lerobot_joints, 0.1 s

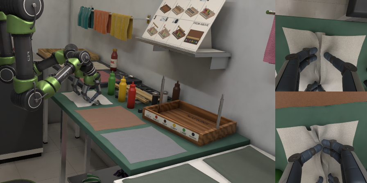R joints -26 -2 122 -17 -83 -156, 453 -71 13, -1 0 -100, -100 2 1, 0, tips 0 -6 140, 12 10 143, -12 10 143. L joints -27 -1 121 -17 -84 -157, 453 62 16, -2 0 -100, 100 -1 -2, 16, tips 0 15 144, 12 -18 146, -12 -18 146. Torso joints 558. Base. Camera -183 -1454 532, 53 80 -28, 84 -53 10
{"right_j1.pos": -26.2, "right_j2.pos": -2.5, "right_j3.pos": 121.6, "right_j4.pos": -16.8, "right_j5.pos": -83.1, "right_j6.pos": -156.2, "right_grip.pos": 0, "right_thumb_x.pos": 0.0, "right_thumb_y.pos": -5.7, "right_thumb_z.pos": 139.9, "right_index_x.pos": 11.5, "right_index_y.pos": 9.5, "right_index_z.pos": 143.1, "right_middle_x.pos": -11.5, "right_middle_y.pos": 10.0, "right_middle_z.pos": 143.2, "left_j1.pos": -27.4, "left_j2.pos": -1.4, "left_j3.pos": 121.0, "left_j4.pos": -16.7, "left_j5.pos": -84.1, "left_j6.pos": -156.6, "left_grip.pos": 13, "left_thumb_x.pos": 0.0, "left_thumb_y.pos": 15.4, "left_thumb_z.pos": 143.5, "left_index_x.pos": 11.5, "left_index_y.pos": -17.6, "left_index_z.pos": 145.5, "left_middle_x.pos": -11.5, "left_middle_y.pos": -17.7, "left_middle_z.pos": 145.6, "t1.pos": 558.5, "forward.pos": 0.0, "left.pos": 0.0, "turn_left.pos": 0.0}

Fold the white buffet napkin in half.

{"right_j1.pos": -26.2, "right_j2.pos": -2.7, "right_j3.pos": 121.2, "right_j4.pos": -16.8, "right_j5.pos": -82.6, "right_j6.pos": -156.0, "right_grip.pos": 6, "right_thumb_x.pos": 0.0, "right_thumb_y.pos": -11.7, "right_thumb_z.pos": 144.3, "right_index_x.pos": 11.5, "right_index_y.pos": 12.9, "right_index_z.pos": 145.7, "right_middle_x.pos": -11.5, "right_middle_y.pos": 13.3, "right_middle_z.pos": 146.0, "left_j1.pos": -27.3, "left_j2.pos": -1.5, "left_j3.pos": 120.6, "left_j4.pos": -16.7, "left_j5.pos": -83.6, "left_j6.pos": -156.6, "left_grip.pos": 13, "left_thumb_x.pos": 0.0, "left_thumb_y.pos": 16.9, "left_thumb_z.pos": 144.3, "left_index_x.pos": 11.5, "left_index_y.pos": -16.9, "left_index_z.pos": 145.9, "left_middle_x.pos": -11.5, "left_middle_y.pos": -17.1, "left_middle_z.pos": 146.4, "t1.pos": 558.1, "forward.pos": 0.0, "left.pos": 0.0, "turn_left.pos": 0.0}
